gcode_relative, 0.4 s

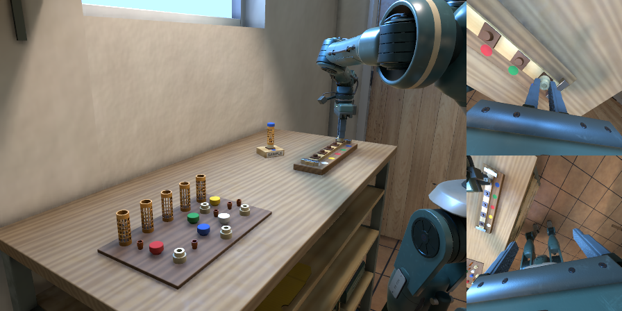R 400 -121 376, 0 0 -100, 0 -100 0, 110. L 609 112 66, 0 -1 -100, 98 -18 1, 18. Base. Camera -690 648 392, 95 -9 -29, -10 -100 0

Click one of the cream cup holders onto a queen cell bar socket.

T2 G91 G1 X-0.1 Y0.1 Z1.0 A0.0 B0.0 C0.0 S30.0
